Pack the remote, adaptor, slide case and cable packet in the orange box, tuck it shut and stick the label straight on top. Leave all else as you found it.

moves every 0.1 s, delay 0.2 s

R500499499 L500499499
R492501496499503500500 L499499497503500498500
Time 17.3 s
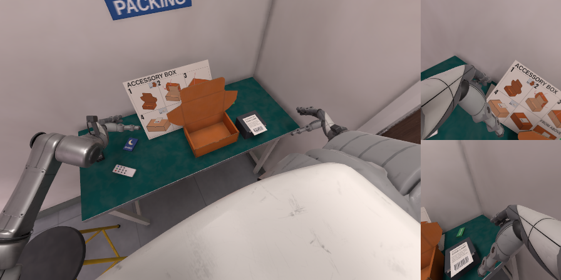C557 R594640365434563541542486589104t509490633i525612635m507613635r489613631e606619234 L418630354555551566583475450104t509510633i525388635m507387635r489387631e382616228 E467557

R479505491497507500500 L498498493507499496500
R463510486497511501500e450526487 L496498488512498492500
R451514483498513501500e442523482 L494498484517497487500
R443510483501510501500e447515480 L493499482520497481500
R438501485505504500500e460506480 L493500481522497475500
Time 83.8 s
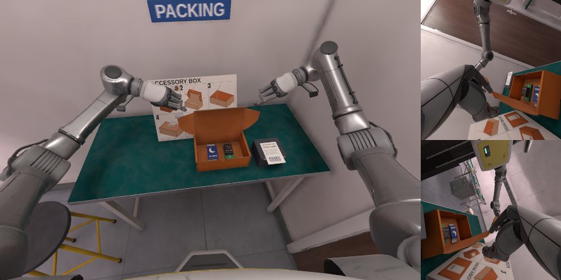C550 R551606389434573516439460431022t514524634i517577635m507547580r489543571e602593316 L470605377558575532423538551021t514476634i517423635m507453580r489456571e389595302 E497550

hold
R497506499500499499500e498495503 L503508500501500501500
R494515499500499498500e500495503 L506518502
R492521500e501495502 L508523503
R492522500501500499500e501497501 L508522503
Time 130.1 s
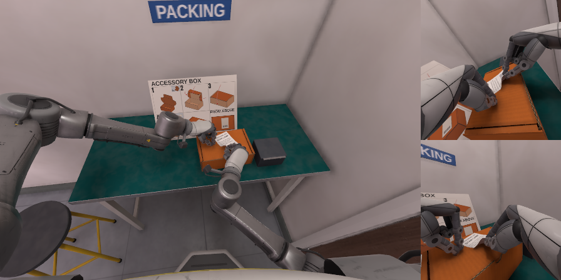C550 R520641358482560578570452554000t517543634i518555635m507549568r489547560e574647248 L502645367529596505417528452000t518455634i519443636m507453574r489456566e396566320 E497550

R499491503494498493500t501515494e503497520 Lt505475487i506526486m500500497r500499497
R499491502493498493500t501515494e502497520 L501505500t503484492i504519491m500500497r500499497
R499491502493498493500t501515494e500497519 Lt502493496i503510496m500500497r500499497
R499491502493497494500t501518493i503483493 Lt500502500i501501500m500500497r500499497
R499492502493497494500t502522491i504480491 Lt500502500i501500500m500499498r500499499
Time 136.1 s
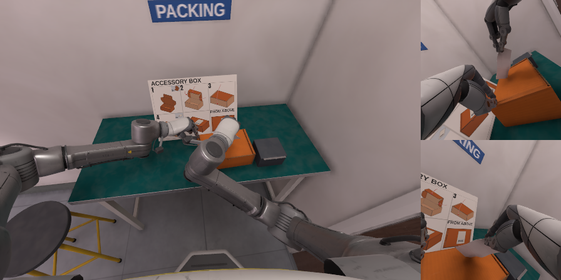C550 R516619362514581556552445566000t518544634i521555636m507549567r489547559e561639280 L485641373544586524424550459000t517457632i518444636m507452571r489455563e379587298 E497550

R501497499502498495500t501514495 Lt499505501
R500495499503496492500t501514495i502485494m500500501 Lm500500506
R499493499504495489500t501514494 Lt500501501
R499494498505494487500t502514494 Li499496501
R500498498505494486500t502515494e519495509 Lt500499501i499497501
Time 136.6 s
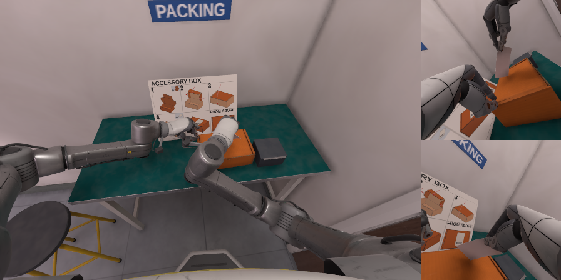C550 R516617362520578560542438566000t517544634i518555635m507549568r489547560e563638282 L485641373544586524424550460000t516463633i519447635m507453580r489457572e379588298 E497550

R500502499505494486500t502515494 Lt500498500
R499505500505494486500t502515494 Lt500497500
R499507500506493486500t502515494 Lt501497500
R499508499506493486500t502515494 Lt500497500
R499508499505493485500t502518493i503483492 Lt500497501i500501500
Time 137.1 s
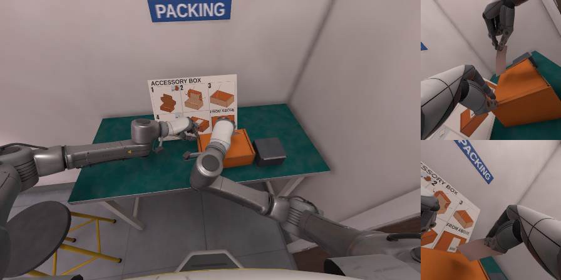C550 R516618362531565570518424563000t517543634i518554635m507549568r489547560e573636285 L485641373544586524424550459000t517460634i518444636m507453580r489457572e379587298 E497550

R499507499505493485500t502515495i503486494e519492507 Lt500497501
R499507500505494487500t502516494i503485493e518491507 Lt501496500
R500506500504495490500t502516494i501484493 L501499499t501495498i501506498r500500499
R500504499503496493500t502514495i497486494 Lt502482493i504519492m500500498r500500497
R501501499501498496500t502513495 Lt502485494i503517493m500500496
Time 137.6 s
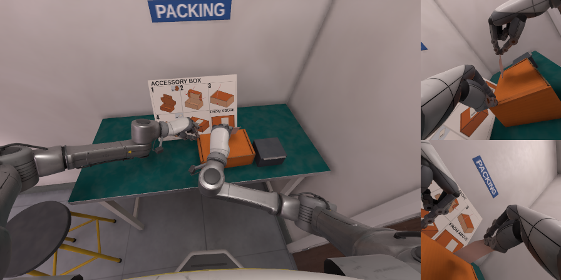C550 R515622363537550578492418556000t518545633i525552635m507549568r489547560e581633287 L485641373544586524424550460000t517457635i518444636m507453580r489457572e379588298 E497550

Lt500494498i501506498r500500497
Lt501497499i501503499m500500497r500500497
Lt501497499m500500497r500500497
R501501500500499501500 Lt501497499m500500497r500499497
R501504504500497503500
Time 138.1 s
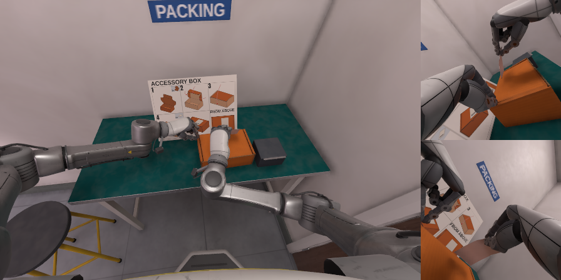C550 R515622363538548579488418555000t518544634i520555636m507549568r489547560e583632287 L485641373544586524424550460000t517457634i518445636m507453575r489457567e379588298 E497550

R501508506500495503500
R501509505500496502500 Lt501497498
R501509501499498501500
R501507497497499501500 Li500503499
R501506494495499500500 Lr500500501
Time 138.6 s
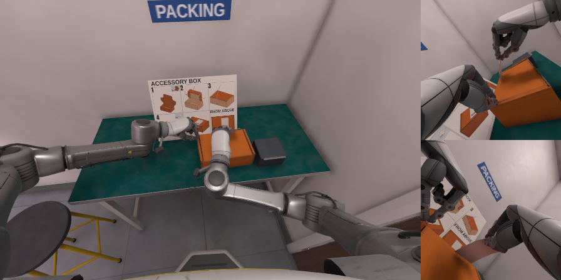C550 R515625365532549581488417555000t518544634i520555636m507549568r489547560e585632287 L485641373544586524424550459000t517458634i519445635m507453573r489456565e379588298 E497550

R502506492494500499500
R502506491493500499500t504514495
R502507491493500499500t504514495 Li501503499m500500501
R502508491493500499500t504514495
R502510492494500499500t505514495e500502498
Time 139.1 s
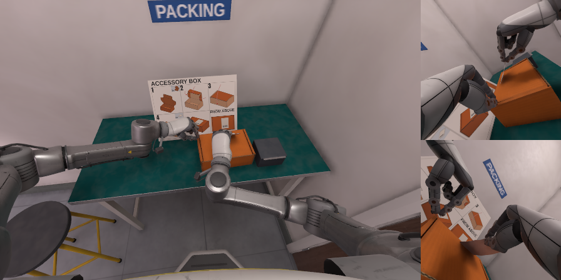C550 R515629362532557576487423563000t518544634i520555636m507549568r489547560e586633284 L485641373544586524424550460000t517458633i518445635m507453573r489456566e379588298 E497550

R502511493496500499500t505514495e501501498
R501511494497500499500t505514495e500501497
R501509494t505514495e499502496
R501505496499500500500t505514495e499501498
Rt505514495
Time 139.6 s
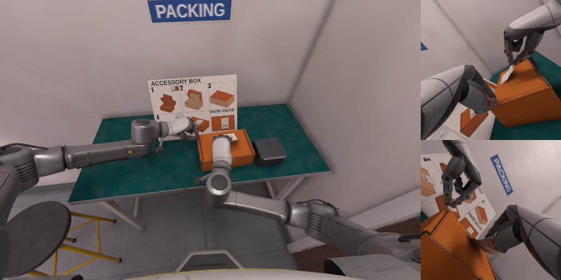C550 R516636358533562571485429569000t517544634i520555636m507549568r489547560e586634281 L485641373544586524424550460000t517458633i519445635m507453574r489456566e379588298 E497550

Rt505514495
Rt506514495
Rt506514495 L504498500499499502500
Rt506514495 L514497502496498505500
Rt506514495 L525495504493497508500t500497499
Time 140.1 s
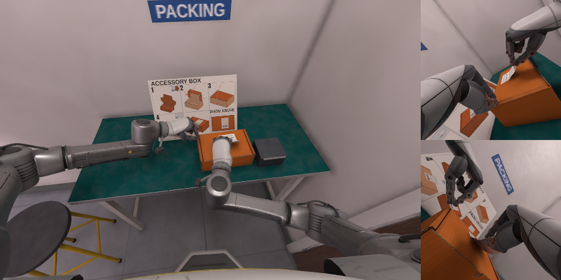C550 R516636358533562571485429569000t517544634i520555636m507549568r489547560e587634281 L485641373543587524423549459000t517458633i519445635m507453574r489456566e379587299 E497550

Rt506514495 L535494506490496511500
Rt506514495 L540493508489495513500
Rt507514495 L541494508490495513500
Rt507514495 L540496507491495513500
Rt507514495 L540498507491495512500
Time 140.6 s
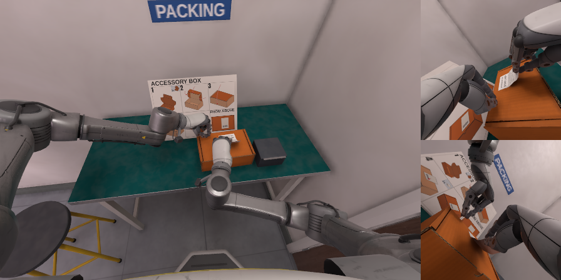C550 R516636358533562571485429569000t517544634i520555636m507549568r489547560e586634281 L499640376528595512420530448000t517458633i519445635m507453574r489456566e392568316 E497550

Rt507514495e499500501 L538498507492496511500e574451526
Rt507514495 L535500506493496510500
Rt507514495 L528501505495497508500
Rt508514495 L517504502497498505500
Rt508514495 L507507500
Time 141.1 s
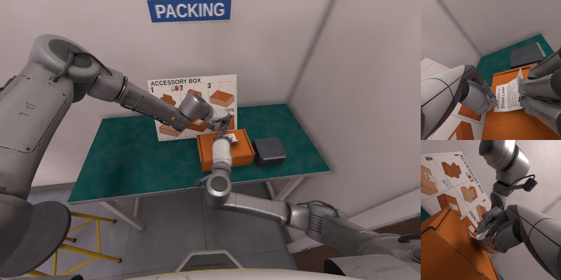C550 R516636358533562571485429569000t517544634i520555636m507549568r489547560e586635280 L517640379510600499421507439000t517458633i519445635m507453574r489456566e425543331 E497550

Rt508514495 L501509499
Rt508514495 L500508497500500500500
R500501498t508514495 L501505493
R501502497t508514495 L502501490
R500503496t508514495 L502500488t502488496i502512495
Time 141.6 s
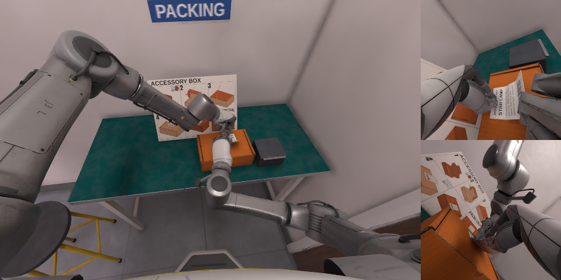C550 R516636358533563571485429569000t518544634i520555636m507549568r489547560e586635280 L520644379507600497421503438000t517458633i519445635m507453574r489456566e435542332 E497550

R500503497t508514495i501484493 L501500488t505475490i505525488m500500499r500500499
R500504497t508514495 L501500488t507467484i506533481m500499497r500499498
R500504497t508514495 L501500488m500500497r500499497
R499503498499500500500t508513495i498483492 L501500488m500500497r500499497
R499503498t508513495 L501500489m500499497r500499497
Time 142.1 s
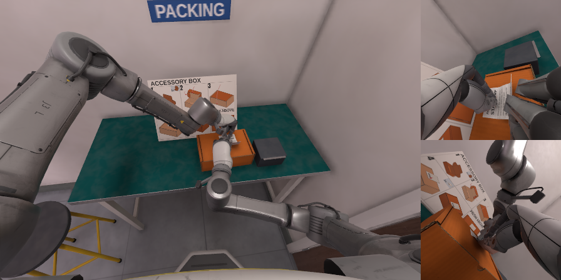C550 R516638357533563571485429569000t518544634i524554635m507549568r489547560e587635279 L521645374507600497421504438000t518456633i518446635m507452572r489455564e433542332 E497550

R499503498499500500500t508514495i499484493 Lt504468484i507534481
Rt508516495i502488495 Lt504468484m500499498
R500500499t508516494 Lt504468484
Rt508515494i502487494 Lt504468484
Rt508514495 Lt504468484
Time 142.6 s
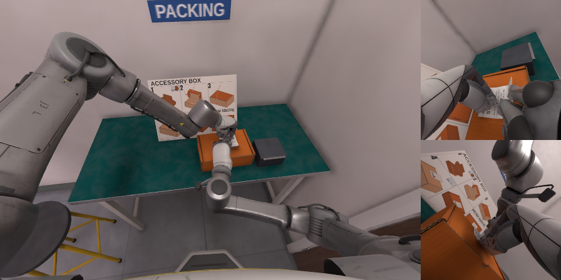C550 R516640356533564570485430570000t517544634i518555635m507549568r489547560e586635278 L521644371507600497421504438000t518455633i518446635m507451568r489454561e432542332 E497550

Rt508514495 Lt506474487i506528485m500499498r500499498
Rt508514495 Lt504483492i504519491m500499497
Rt508514495 Lt502491496i503510496r500499498
R499499499t508514495i503485494 Lt500500499i501501499m500499498r500499498
Rt508514495 Lt500501499m500501502r500500501
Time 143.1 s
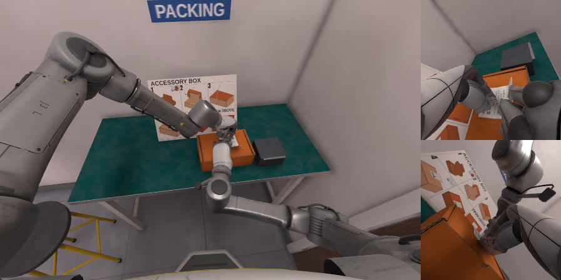C550 R516640356533564570485430570000t518544634i518555635m507549568r489547560e586635278 L521645371507600497421504438000t518456633i518445635m507450565r489453559e432542332 E497550

Rt508514495 Lt501497499i500505498m500502505r500502504
Rt508513495i502484493 Lt503483494i503519492m500502506r500502505
Rt508513495 Lt506471487i506531484
Rt508514495i500482492 Lt506469485i507532482m500499500r500499500
R498499498t508515494i497481491 L500501499t506469485i507532482m500499498r500499498
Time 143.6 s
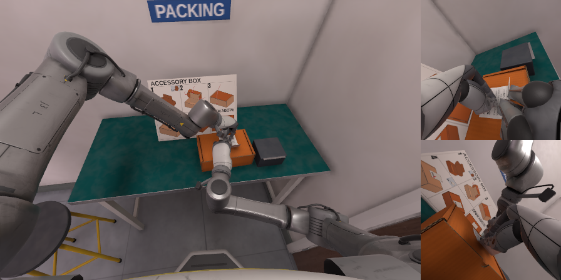C550 R516640356533564570485430570000t518544634i524554635m507549568r489547560e586635278 L521645371507600497421503438000t518456633i518446635m507452570r489455563e432542332 E497550

R498500497t508513495i498483492
R500501496t508514495i502486494 L500502499i507533481
R500501496t507514495i502487495 L500502499m500500499r500500499
Rt503506498i501495498 Lt504468484i507534481
R499498498t500499500i500499500 Lt504468484
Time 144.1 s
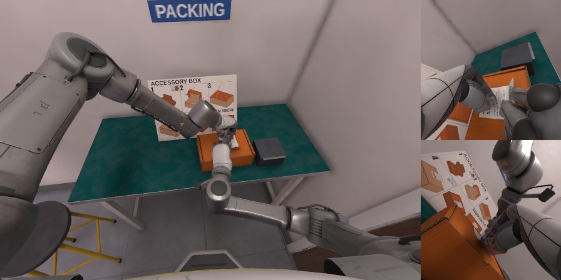C550 R516641356533564570485430570000t517543634i518554635m507549568r489547560e587636278 L522645371507600497421503438000t518455633i518445635m507451568r489454561e432542333 E497550

R499497498i500500499 Lt504468485
R499497497t500499500i500501500 Lt504469484
R499497496 Lt504469484
R499497495t500500499i499505500 Lt504469484
R499497492t499497499i498513500m500499502r500499502 Lt504469484
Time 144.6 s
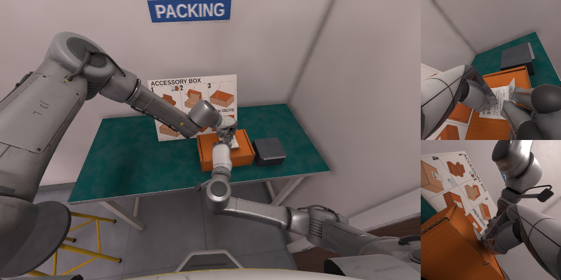C550 R516640355533564570485430570000t517539635i518553635m507549568r489547560e586636278 L522645371507600497421503438000t518454633i518445635m507451568r489454560e432542332 E497550

R499498489t499492499i497523500m500499506r500498506e500500499 Lt504469484
R499498487t499491499i498515499m500500506r500497507 Lt504469484
R500498487t499492499i499505500m500497505r500498507 Lt506472485i507533482m500500499r500499499
R501498487499500500500t499498500m500498505r500499505 Lt506470484i507534481
R503496488498499501500t500502501m500500505 Lt504469484
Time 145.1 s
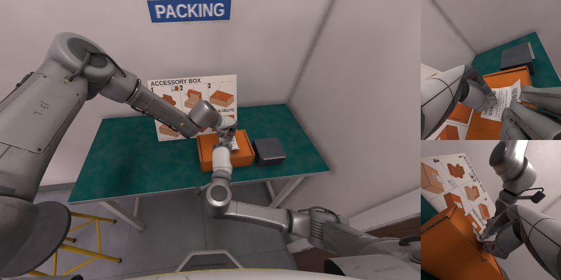C550 R516640351533563570485430570013t515530634i516571635m507548574r489544567e587636277 L522645371507600497421503438000t518454633i518445636m507451568r489454560e432542332 E497550

R507492487496497503500t500504501 Lt503469484
R511487486494495505500m500501502r500500501 Lt503469484
R512485487494495505500 Lt504469484r500500501
R510487489495496505500m499500501e517494497 Lt504469484i507535480m500500501
R506492493497497503500 Lt504469484
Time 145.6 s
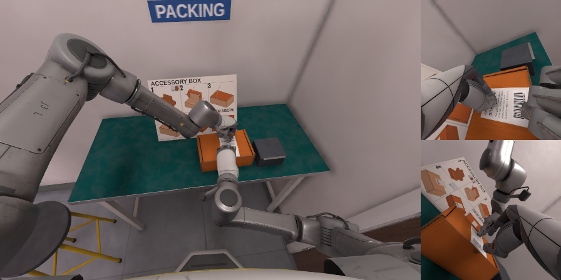C550 R519636344525570567485435574009t516532634i516569635m507547579r489544571e593636272 L522645371507600497421504438000t518454633i518445635m507451567r489453560e432543333 E497550

Lt506471485i507532482m500499500r500500499
Lt504480490i505524488m500499497r500499498
R499499499 Lt502488494i503515493r500499498
R500499499t500502500 Lt501494497i502508497r500499498
R504500504497501502500t501505500i501496500 L499497498t500499498i500502499m500501501r500501500
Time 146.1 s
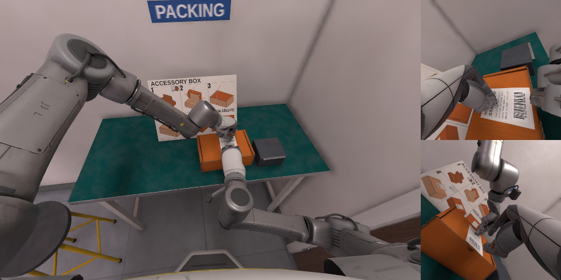C550 R520634342521573565485437576009t515532634i516569635m506547580r489544571e596635271 L522645372507600497421504438000t518455633i519445635m507450565r489452559e432543333 E497550

R510501510493502505500t501505500 L499492498t498511500i498490502m500503507r500503506
R517501517490503508500t501505500i501495500 L499491500501502501500t496520501i497477502m500501510r501505509
R522502521487504510500t501505500i500495500 L499494500503505502500t497520501i498478501m500501512r500502510
R525502523485504511500t501504500i500496500e514491507 L500497501505508504500t498512500i498486499m500502506r500501506
R525503524485504512500t501505500i500495500e514489509 L500498501506510505500m500501504r500500504
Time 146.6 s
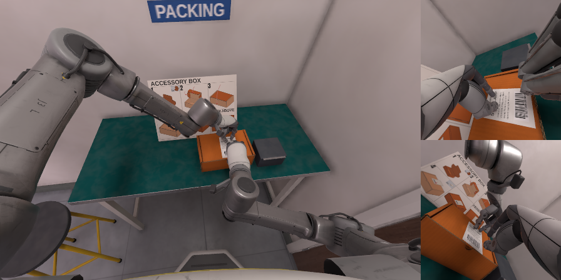C550 R527635348515583554494446584000t517539634i517563636m506547580r489544571e599633271 L521643371505600499420504441017t515473634i517426637m507452575r489457567e432540332 E497550

R524502524486504512500t501504500i501495500e513489509 L499498501504507503500t500500501i499499499m500500502
R524502523486504511500t501504500i501495500e512490509 L499499500502503501500t500499501
R519503519488503509500t500503499i500497499e509491508 L499499500503504502500i500501500
R514506513492503506500t501515494i502485494m501500498r500500498e506494505 L499499500505508504500
R508509507496502503500t503525489i505476488m501500496r500500497 L499499501505508503500t500499500
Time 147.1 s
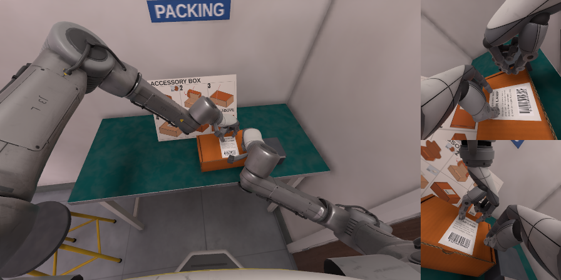C550 R537638359501595532507468595000t517544635i518558636m506547580r489544571e605629275 L521642372501600504414503449023t514477634i516422636m507453579r489457571e434538332 E497550

R504513502t502515494i503485494r500500497 L498501500503505502500i500501500
R500512500500500500500t501505498i501495498m500500497r500500497 L498503499502503501500
R499511499t500502499i500498499m500500497r500500497 L499504499
R499508499m500500497r500500497 L499505499
R499507498t500502499m500500497r500501497 L499505499t500499500
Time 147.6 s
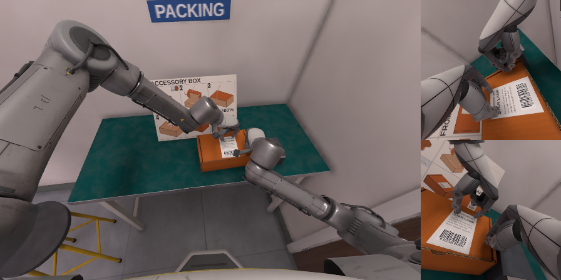C550 R540644362498597526510474596000t518545634i518557635m507547575r489544567e607628273 L521644373497599511409502458021t514476634i516423636m507453580r489457571e436538332 E497550

Rt503513495i503486495m500500499r500501499 L499506499
R499505500t505526487i506472485 L499507499i500501499
Rt507534479i508462476m500501498r500501499 L499508500
R499504501t507532480i507465477m500500497r500501497 L498508501499499500500
Rt505524486i506473484m500500497 L498508502499498500500t500496500i500504500
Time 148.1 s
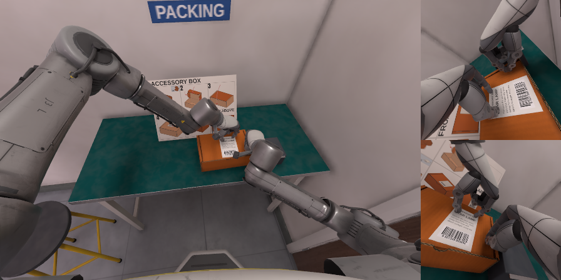C550 R540645362498596526510474596000t518548632i518557635m507547572r489545564e607629274 L521645374497599511409502459021t514476634i516423635m507453580r489457571e436540334 E497550

Rt503515492i504480491m500500497r500501497 L498508502500498499500t501488498i501512498m500500498r500499498
Rt502506496i503489496m500500497r500501497 L497508503501498499500t502478494i503521494m500500496r500500497
Rt499497500i501498500m500501497 L497508504501498499500t502474493i503523493r500500497
Rt498488502i500505502m499499512r500497511 L499507505500498499500t499503501i498489502m500500502r500500502
Rt498491502i499501501 L500505503500498499500t497516504m500500502
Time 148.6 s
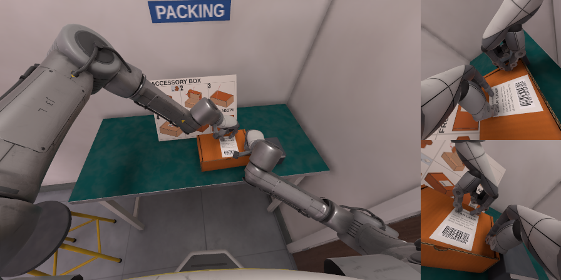C550 R541645362498596526510474596000t518547631i519558635m507548567r489547559e607629274 L520645376496599511410501456000t517461630i519443630m507453576r489457568e437540334 E497550

Rt498491503 L499504502501498499500t496522506i498482505m500500502
Rt498491503i500497500m500501503 L497505501501498500500t496521504i498486503m499500502
L496506502500498500500t497520503i499488502
Rt498492503i500497499 L496507502500498500500t497520503i499490502
Rt499492502i501493498 Lt497518502
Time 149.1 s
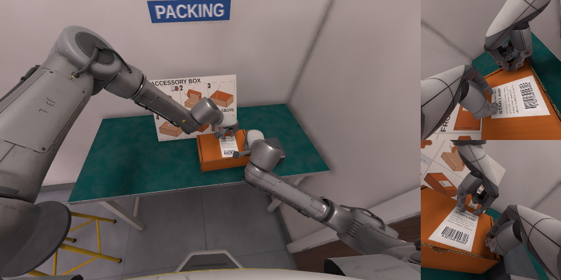C550 R540645362498596527510474596000t518546630i518559637m506547580r489543571e607629274 L520645377497599511412502453014t515470633i517425635m507453580r489456571e437540333 E497550

Rt502507497i504478490m500500497r500500498 L496508500500499500500t497517502
Rt504521489i507465480r500500497 L496508500i499500500
Rt506528485i509461475m500500496r500500497 Lt497516501i499501500
Rt506527486i509463476m500500497r500500497
R499496499t503515495i505476488m500500499r500500499 L496504499i500503499
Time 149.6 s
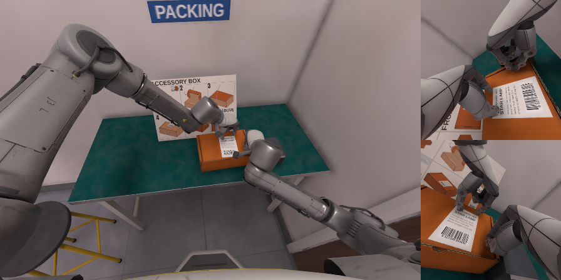C550 R540645362498596527510474596000t518546630i518554635m506547578r489543569e606629274 L520644377496599510413502451021t514474634i516420636m506453580r489456571e437539333 E497550

R499489499t495486506i499515503m500500502r500500502 L496498497
R503481499501501499500t492453505i497544503m500500504r500500504 L497495496501503500500i500503499
R508477496504502499500t491445502i497550501m500500504e507493504 L500494495502506501500t500502500i500502500
R515472493507503498500i500542496r500500502 L502495493503508502500t502490499
R520469492508503497500 L504498492504510503500t502487499
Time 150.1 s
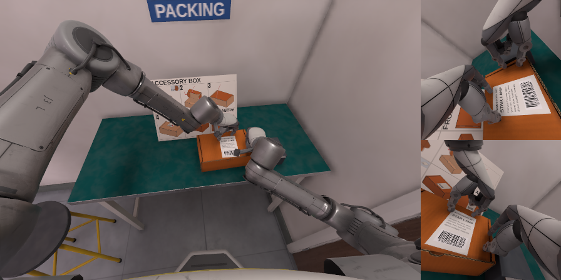C550 R541640361498596527511473596031t513518637i516583639m507547579r489543570e607628273 L520643376496599511411501454034t512489635i516423635m506453580r489456571e437538332 E497550

R523467492509504496500 L503501493503509503500t502489499
R523467493510504496500 L501505495502505502500
R519471494509503496500 L500506493501503501500
R515477495507503496500e511492499 L500505489500502500500
R509486497 L500504484500503500500
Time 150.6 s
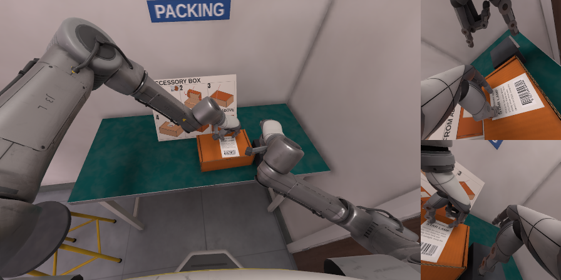C550 R552625359505591542514458589072t509490633i517610635m506547580r489543571e613625271 L521644374493598517406499465020t514475634i516424636m506454580r489456571e438537332 E497550

L500504480499504501500
L501504479499504501500
R499500499 L501505479499504501500
L501504479499505501500i501501500e501500500
L500505479499505501500e503499500
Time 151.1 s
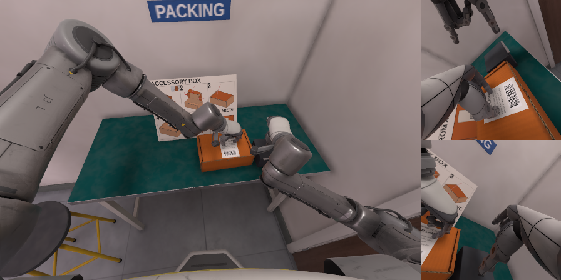C550 R556620358509589546515453587072t509490633i517610635m506547580r489543571e617622271 L522645366494598518404500470020t514475634i516423635m506454580r489456571e437537333 E497550

L500505478499505501500
L500505478499504501500i501501500
L500505479499504501500
L500505481498504501500
L500505486498501501500t501496500i501504500
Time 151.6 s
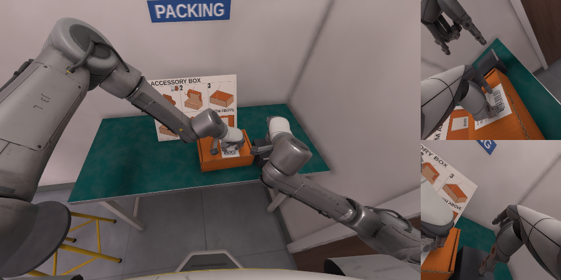C550 R556620358509589546515453587072t509490633i517610635m506547580r489543571e617623271 L523645356496598519402500478020t514475634i516424635m506454580r489456571e436537333 E497550

L499504492499498501500
L499504496499496501500t501496500
L498504497499495501500t501496500i501504500
L498504498499495501500
L498504498499495502500t501496500
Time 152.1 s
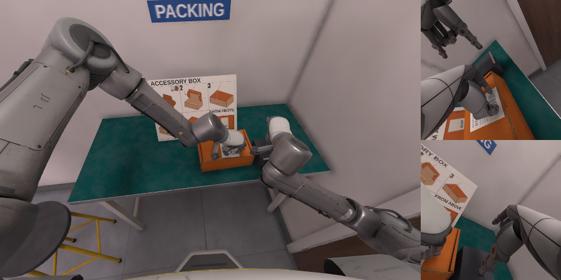C550 R556620358509589546515454587072t509490633i517610635m506547580r489543571e617623271 L524645353495598518403500476015t515471634i516425635m506454580r489456571e436537333 E497550

L498504499499494502500i500505500
L498504499499494501500t500497500
L497505499500494501500t500497500i500505500
L497505500500495501500t501497500i501505500
L497505500499494501500t501497500i501506500
